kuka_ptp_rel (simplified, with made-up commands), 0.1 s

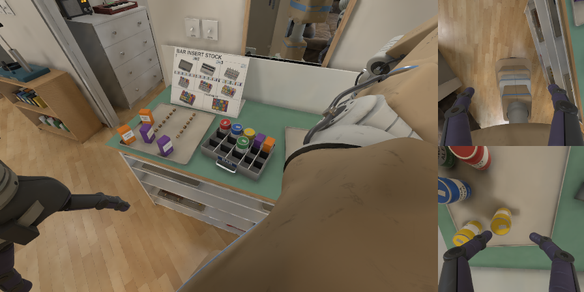R joints 28 123 -91 91 -25 23 55, 38 -737 144, 5 -12 -99, 93 36 0, 66, tips 0 -42 146, 0 41 146. L joints 123 -3 -87 101 -84 31 -73, 282 24 310, 0 0 -100, 0 -100 0, 126, tips 0 75 146, 0 -74 147. Torso joints 503. Base. Head -50 48. Camera 69 -65 610, 43 -51 -75, -77 -64 0

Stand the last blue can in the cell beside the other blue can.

R: PTP_REL {A1 2.48, A2 1.14, A3 -4.98, A4 -0.86, A5 1.66, A6 0.70, A7 0.67}
R: GRIP(65.6)
